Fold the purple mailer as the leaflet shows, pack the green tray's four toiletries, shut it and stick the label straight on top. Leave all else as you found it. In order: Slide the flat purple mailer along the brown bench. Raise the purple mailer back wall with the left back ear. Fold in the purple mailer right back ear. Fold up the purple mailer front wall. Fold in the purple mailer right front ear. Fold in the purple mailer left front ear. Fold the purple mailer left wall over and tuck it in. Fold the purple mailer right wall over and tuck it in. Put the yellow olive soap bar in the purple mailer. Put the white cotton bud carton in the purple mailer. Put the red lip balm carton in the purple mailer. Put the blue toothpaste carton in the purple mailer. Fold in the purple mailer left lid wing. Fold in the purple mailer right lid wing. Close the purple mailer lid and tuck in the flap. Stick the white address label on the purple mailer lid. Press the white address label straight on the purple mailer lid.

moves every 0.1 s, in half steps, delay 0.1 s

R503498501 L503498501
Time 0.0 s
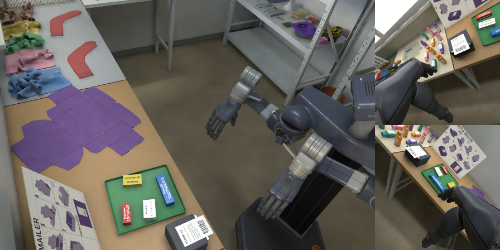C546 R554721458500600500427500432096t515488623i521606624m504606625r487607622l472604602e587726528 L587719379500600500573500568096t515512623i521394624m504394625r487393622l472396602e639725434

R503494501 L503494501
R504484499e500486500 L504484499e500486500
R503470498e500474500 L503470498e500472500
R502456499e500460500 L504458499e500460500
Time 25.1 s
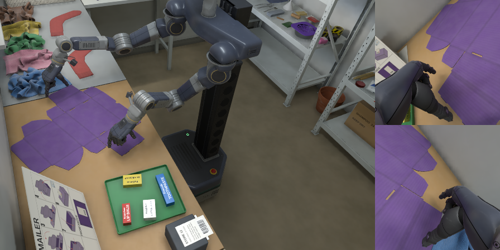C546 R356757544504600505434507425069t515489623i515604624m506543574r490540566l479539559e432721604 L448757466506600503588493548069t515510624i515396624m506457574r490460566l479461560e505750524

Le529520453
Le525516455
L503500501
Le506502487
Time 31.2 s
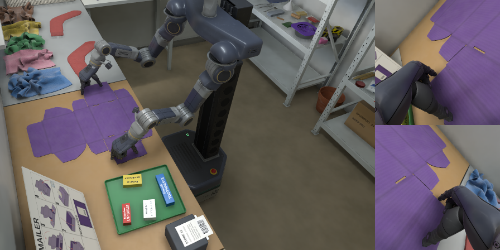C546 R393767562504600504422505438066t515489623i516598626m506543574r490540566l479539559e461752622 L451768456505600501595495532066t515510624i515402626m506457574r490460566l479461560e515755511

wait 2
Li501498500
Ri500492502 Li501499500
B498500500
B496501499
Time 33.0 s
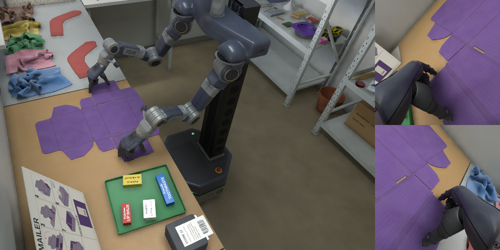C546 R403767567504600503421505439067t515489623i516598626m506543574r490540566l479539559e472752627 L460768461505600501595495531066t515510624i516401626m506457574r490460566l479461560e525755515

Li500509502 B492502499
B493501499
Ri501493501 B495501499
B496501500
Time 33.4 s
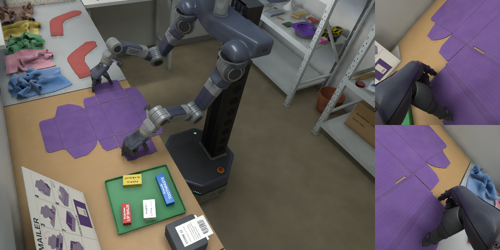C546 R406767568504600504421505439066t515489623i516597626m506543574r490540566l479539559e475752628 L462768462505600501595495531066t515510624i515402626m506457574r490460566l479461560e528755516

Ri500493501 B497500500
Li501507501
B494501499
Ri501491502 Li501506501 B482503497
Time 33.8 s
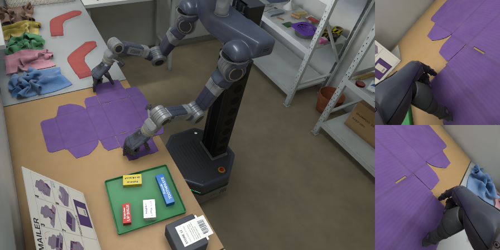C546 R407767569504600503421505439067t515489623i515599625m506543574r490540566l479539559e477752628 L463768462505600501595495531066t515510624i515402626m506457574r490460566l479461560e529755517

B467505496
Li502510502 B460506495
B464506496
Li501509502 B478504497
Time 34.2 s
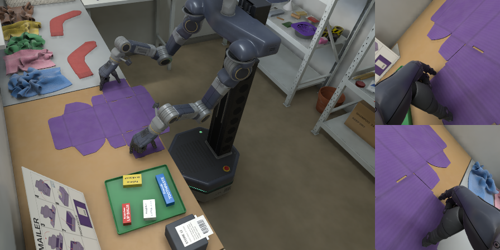C546 R424767577504600503420505440064t515489623i516593627m506543574r490540566l479539559e492753634 L478767469505600501595495529064t515510624i516406626m506457574r490460566l479461560e543755522

Ri500497500
Ri500499500 Li500504501
Ri500501500 Li500501500
Ri499507499 Li500495499
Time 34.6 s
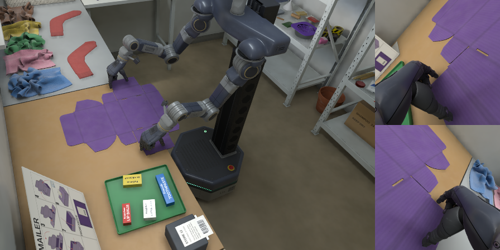C546 R424767576504600503420506440060t515489623i517585628m506543574r490540566l479539559e493752635 L478767469504600501596495529059t515510624i516415628m506457574r490460566l479461560e544755522

Ri499511498 Li500491499
Ri498512498 Li499490499
Ri498511498 Li499490498
Li499490498
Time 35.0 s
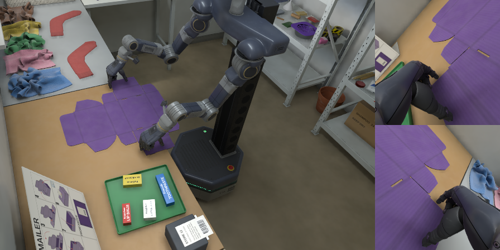C546 R425767577504600503420506440062t515489623i516589627m506543574r490540566l479539559e494752635 L479767469504600501596495529061t515510624i516411628m506457574r490460566l479461560e544755522

R498510501i499508498 Li499490498
Li500491498
R499500498500500500500i499506499 L499500498500500500500i500493498
hold
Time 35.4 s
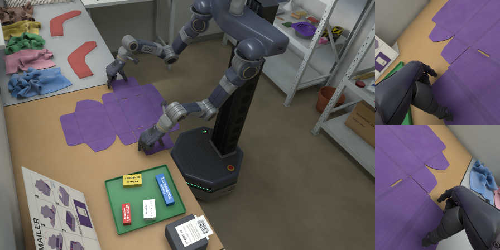C546 R424767577504600503420505440066t515489623i515596625m506543574r490540566l479539559e494752635 L478768469504600501596495529066t515510624i515402625m506457574r490460566l479461560e545755522

Ri500502500 Li500497500
Ri501504499 Li500497500
Ri501505499 Li500497499
hold
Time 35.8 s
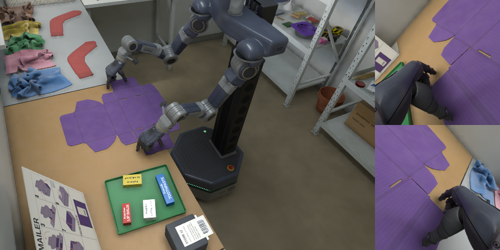C546 R424767576505600503420506440067t515489623i515600625m506543574r490540566l479539559e494752635 L478768469505600501596495529068t515510624i515397625m506457574r490460566l479461560e544755522

Ri500503500
Li500497499
hold
hold
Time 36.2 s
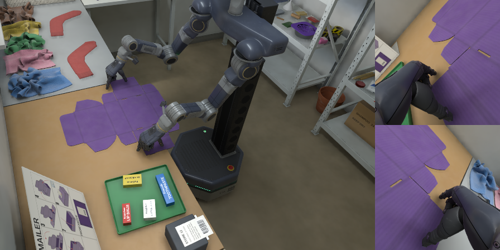C546 R424767576505600503420506440069t515489623i515604624m506543574r490540566l479539559e494752635 L478768469505600501596495529067t515510624i515400625m506457574r490460566l479461560e544755522

R507482503 L507482503
R512468507502500499500 L512468507502500499500
R525474517502502496500 L525476517501500494500
R539492527504502495500 L538492525502502492500
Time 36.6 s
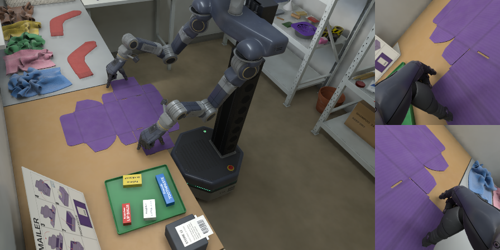C546 R427763578506600504420507440069t515489623i515604624m506543574r490540566l479539559e493752635 L481763471506600502595493529067t515510624i515399625m506457574r490460566l479461560e544755522

R544504531506502494500 L540504529503502491500
R539508527506502494500 L535508525503500493500
R525514517 L522514515502500496500
R512518507501500497500 L509518506
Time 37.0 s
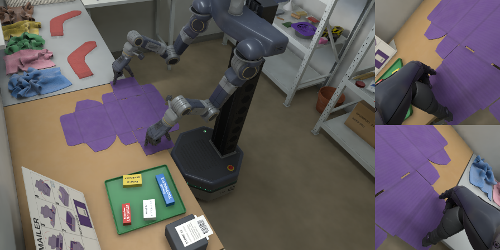C546 R434765584509599507420512442069t515489623i515604624m506543574r490540566l479539559e499755636 L488765476511599503595488528067t515510624i515399625m506457574r490460566l479461560e548757524

R503516501 L499514498
R496512498 L494510494
R492508495 L491508494i500496499
R486508493 L487508492
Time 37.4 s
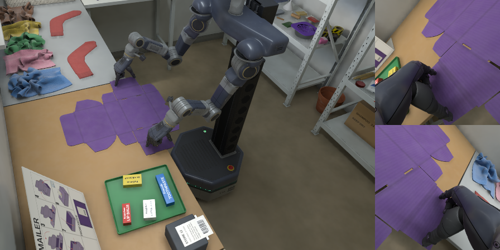C546 R434766584509599506420511441069t515489623i515603625m506543574r490540566l479539559e500755636 L487766475511599504595489528067t515510624i515400626m506457574r490460566l479461560e548757524

R483508492i500502499 Li500495498
R486506493 L496506498i500496499
R492508495i500504499 Li500496499
Li500496499
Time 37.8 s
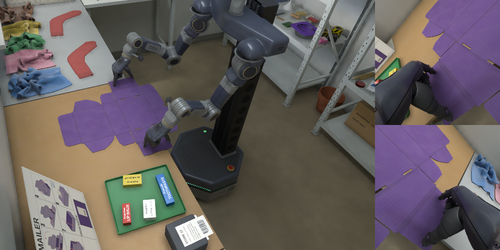C546 R431766582509599506420511441068t515489623i515601625m506543574r490540566l479539559e497754636 L486766475510599503595489528069t515510624i515396624m506457574r490460566l479461560e548757523

R499508498i500504499
Ri500503499
Li500499500
R499498498 L498496497t500491501i500505502
R495480496 L495474492t500486501i500511502
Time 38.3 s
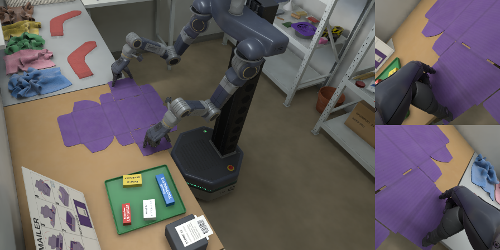C546 R431766582509599507420511441070t515489623i515604624m506543574r490540566l479539559e497754636 L486766474511599504595489528067t515508624i515396624m506457574r490460566l479461560e547756523

R496466486 L488458489499506503500t500487500i500512501
R510466472500498500500i500499500 L477456491502514513500t500490500i500512500
R526476456499498503500i500498501 L468466492503524522500t500496500i500510500
R542488437498498504500e495498484 L458480491504530531500t500495500i500502500
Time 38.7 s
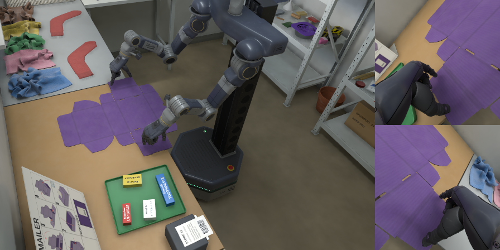C546 R432760576509599507420511441069t515489623i515603625m506543574r490540566l479539559e492752634 L480758472503600504598497518044t515493625i515412626m506457574r490460566l479461560e541753520

R551498421496496505500 L454488492504534536500t500486499i500510500m500500498r500500498l500500498
R557500415496496505500 L451492491504536536500t499500500i500500499m500499500r500500499l500500499
R558500414496496505500 L450492492502536537500t500490499i501513499m500500499r500500499l500500499
R558502414496496505500 L451492494504536538500t500505500i500498500m500500501r500500501l500500501
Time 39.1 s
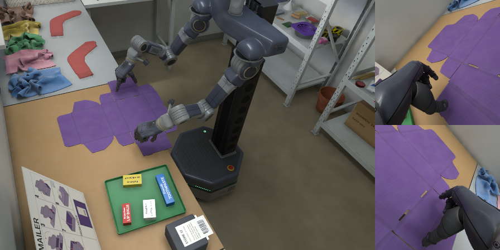C546 R444760558505600505422507438069t515489623i515604624m506543574r490540566l479539559e492752628 L468756471478597509597522491034t515487625i515418625m506456574r490460565l479461559e539751516

R558502414495496503500 L451492494505538537500
R557500415495496503500 L451494491504538536500e469470468
R556500418496496505500 L452498493504536536500
R552502423498496504500e485488462 L460506500505532533500
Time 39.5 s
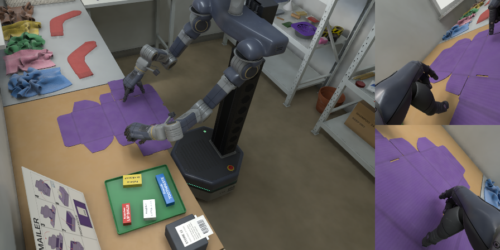C546 R455760542503600502423503436069t515489623i515604624m506543574r490540566l479539559e491752619 L457755470460589520584545469038t515490624i515416626m506457574r490460566l479461559e534745509

R544504435498496504500 L472516504506528527500
R533510455 L485528510506522520500
R520516472 L495530510504514514500
R511522488498498501500 L501518509502506506500
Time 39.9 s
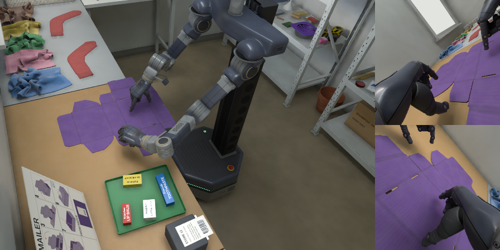C546 R463762529500600501424501434069t515489623i515604624m506543574r490540566l479539559e490750613 L451759471449580533567561457039t515490624i515416625m506457574r490460566l479461559e532742504

R505526497 L501504504500502500500
R503526501498500501500
R502520503498500504500
R502510503494500509500
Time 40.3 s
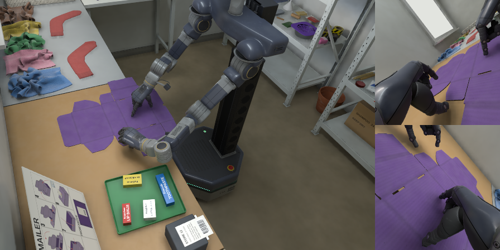C546 R464768527499600500425500434070t515489623i515604624m506543574r490540566l479539559e493753615 L451761472449579534566562456039t515490624i515416625m506457574r490460566l479461560e532742504

R505504504493500514500
R506504506492500517500t500501500
R505504504490500518500t500502501
R505504504492500517500
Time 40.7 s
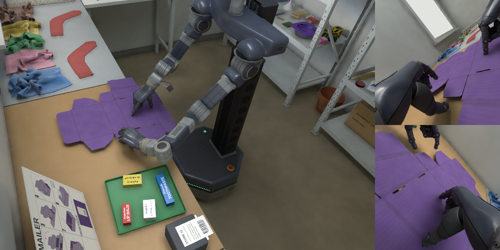C546 R464767528489599495425488434070t515488623i515604624m506543574r490540566l479539559e499756618 L451761471449579534566561456039t515490624i515416625m506457574r490460566l479461560e532742504

R505504504494500513500
hold
hold
hold
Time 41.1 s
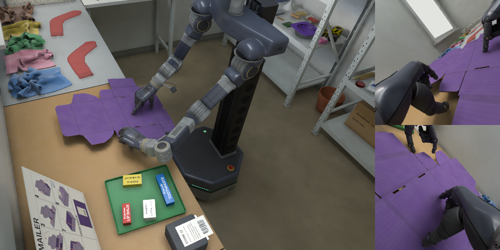C546 R464767528482598491427481435070t515489623i515604624m506543574r490540566l479539559e501757620 L451761471449579534566561456039t515490624i515416625m506457574r490460566l479461560e532741504

Rt500502501
Rt500503501
L499500503
hold
hold
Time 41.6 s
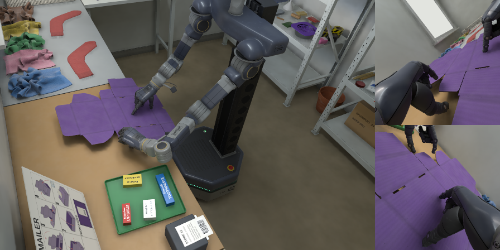C546 R465767528482598491427481435070t515489623i515604624m506543574r490540566l479539559e501757620 L451761472449579534566561456039t515490624i515416625m506457574r490460566l479461560e532741504

hold
L492502505
L483504514
Ri501499500 L481502522
L486498526
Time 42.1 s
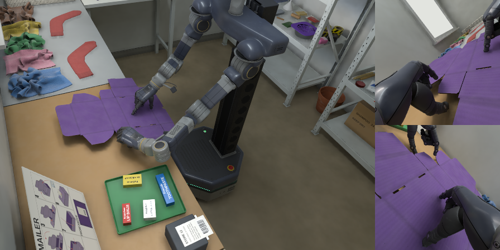C546 R464767528482598491427481435070t515489623i515604624m506543574r490540566l479539559e501757620 L448761474449579534566561456039t515490624i515416625m506457574r490460566l479461560e531741505

L493490522
L497480517
Rt500503501 L500476512
L502476511
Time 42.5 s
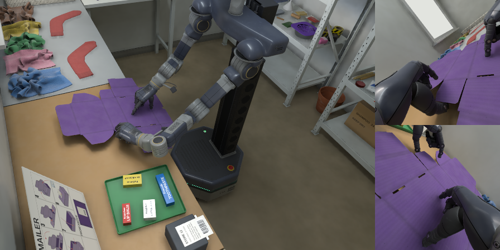C546 R464767528482598491427481435070t515489623i515604624m506543574r490540566l479539559e501757620 L447758477449579534566561456040t515491624i515416625m506457574r490460566l479461560e531742507

Ri500497501 L500474514498502497500
Ri500496501 L498472518496502493500
Ri500494502 L494470523493504490500
Ri500493502 L489470531491506487500
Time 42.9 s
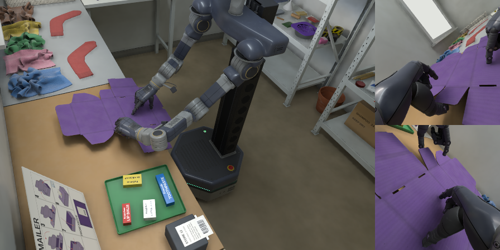C546 R464767528482598491427480435069t515489623i515603624m506543574r490540566l479539559e502757620 L447753481453582532568557453041t514492624i515416625m506457574r490460566l479461559e530741509

Ri500492502 L485470539487508484500t501498500
Rt500504501i500493502 L482476545484510479500
Ri500494501 L479482552482510476500
Ri501494501 L476488559479512475500t501497500
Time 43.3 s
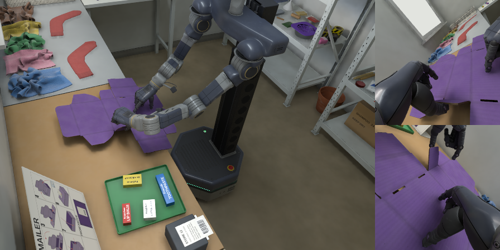C546 R464767528482598491427480435067t515489623i515598626m506543574r490540566l479539559e501757620 L443748490469591525571540443041t514492624i515416625m506457574r490460566l479461560e525738510

R499508503 L474498560480512477500
L471508557481510479500
Ri500495501 L470522553484508482500t502497501
Rt500505501i500495501 L473534546486504485500
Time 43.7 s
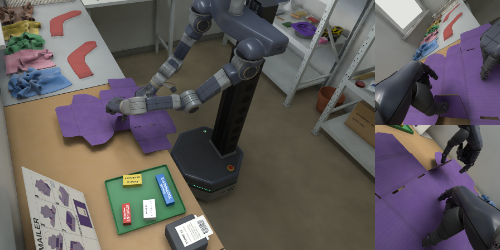C546 R464767528482598491427480435067t515489623i515597626m506543574r490540566l479539559e501757620 L437750501486598514571520433040t515491624i515416625m506457574r490460566l479461560e520733513

Ri500494501 L476540537488502489500
L480538528492500491500
Rt500506501i501495501 L488524515
hold
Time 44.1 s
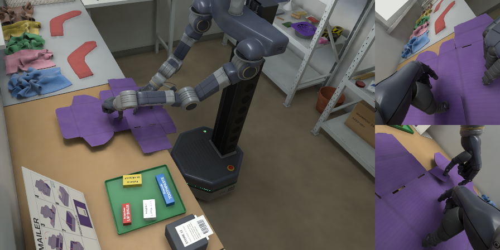C546 R464767528482598491426481435065t515489623i516594626m506543574r490540566l479539559e501757620 L433758507493599507572510431038t516489625i515416625m506457574r490460566l479461560e519731515

Ri501496501 Lt500500499
Rt500507502
Rt500506501i500496501
Rt500505501
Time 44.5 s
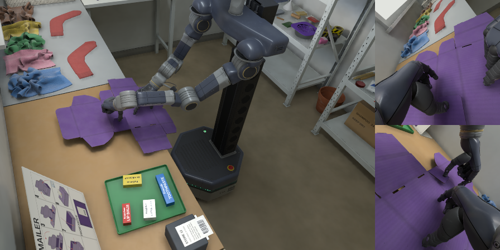C546 R464767528482598491426481435065t515489623i516594627m506543574r490540566l479539559e501757620 L433758507492599507572511431038t516490624i515416625m506457574r490460566l479461560e519732515

Lt500501500
Ri500497501
Ri500498500
Rt499505501i500499500
Ri500500499 Lt499501500
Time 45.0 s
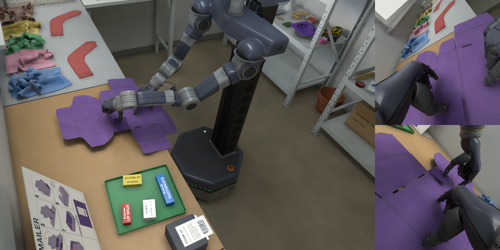C546 R465767528482598491427481435064t515489623i515593627m506543574r490540566l479539559e501757620 L433758507492599507572511431039t516490624i515416625m506457574r490460566l479461560e519732515

Ri500501500
Ri500501500
hold
Ri500501500
hold
Ri500502499
Ri501503499
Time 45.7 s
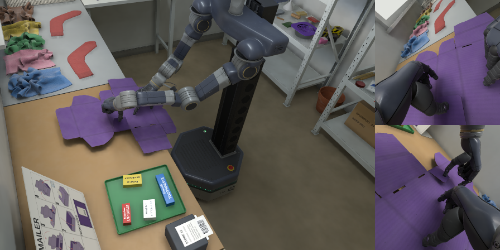C546 R465767528482598491426481435065t515490623i515595627m506543574r490540566l479539559e501757619 L433758507492599507572511432039t515491624i515416625m506457574r490460566l479461560e519732515

hold
hold
Ri500502500
Ri500501500
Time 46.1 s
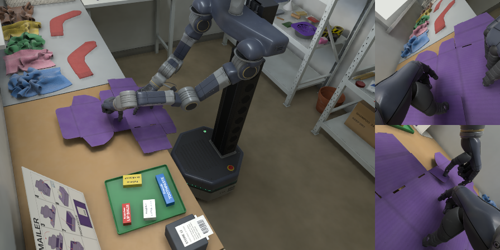C546 R465767528483598491426481435066t515490623i516597626m506543574r490540566l479539559e501757619 L433758507492599507572511432039t515491624i515416625m506457574r490460566l479461560e519732515

hold
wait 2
L503498498499502498500t500500501
Rt500504501 L513492487499506498500t500495500i500505500
Ri499500500 L522484471496512498500
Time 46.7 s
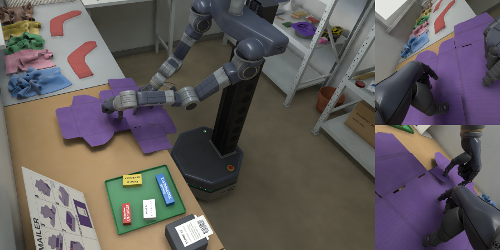C546 R465767528482598491426481435066t515489623i516597626m506543574r490540566l479539559e501757620 L435757506493600507571510430038t515490625i515417626m506457574r490460566l479461560e519731514

R497508499502500499500 L523486461495516496500i500505500
R497508499503500493500 L517492460494518494500t500497500i500505500
R494510499505500490500 L511502462494520494500t500497500i500505500
R494510499507500488500 L508508464494520494500t500496500i500505500
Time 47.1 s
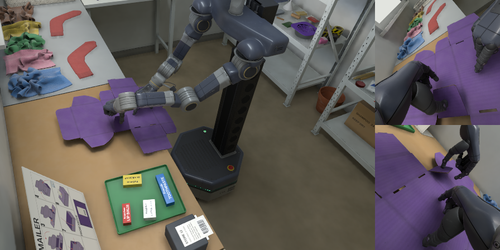C546 R464767528487599494426486434066t515489623i515597626m506543574r490540566l479539559e499756618 L438755497498600503561504421029t515485624i515424626m506457574r490460566l479461560e517725507

R494510499507500486500 L504510466495518496500t500496500i500505500
R496510501506500484500 L505508471496514498500t500496500i500506500
R496510501507502486500 L504504481496508498500t500496500i500505500
R496510501507502486500i501501500 L503500491t500496500i500506500
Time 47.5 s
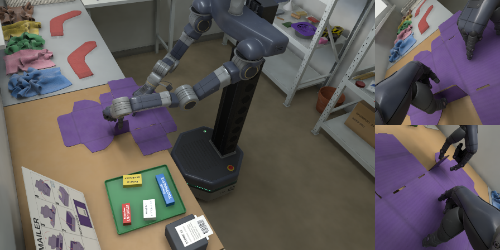C546 R464768527497600498425497434066t515489623i515597626m506543574r490540566l479539559e494753615 L439757491500600501553500415023t515481624i515430626m506457574r490460566l479461560e515718502

R497512502507500486500i501502499 L504498495t500496500i500506500
R498514501507500488500t500499500 L505500497t500496500i500506500
R498516501506500491500t500497500i501503499 L504502495t500496500i500506500
Rt500497500i501502500 L503502493t500496500i501506500
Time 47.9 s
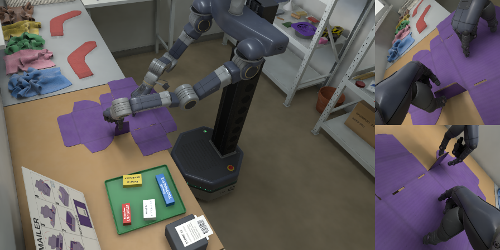C546 R463767527504600500425503434064t515491624i515596626m506543574r490540566l479539559e492751613 L440757490500600500552500415013t515475624i515437626m506457574r490460566l479461560e516718501

Ri501502500 L503500493t500496500i501506500
Ri501502500 L504500495t500495500i501506500
Ri501502500 L505500492t499495500i500506500
Ri501501500 L506500491t499495500i500506500
